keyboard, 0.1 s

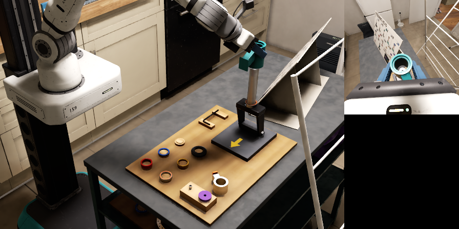R 243 617 1196, 65 67 36, 49 0 -87, 52. Base. Camera 969, -1 58 81, 100 2 0

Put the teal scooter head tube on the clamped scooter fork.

> f2 x10
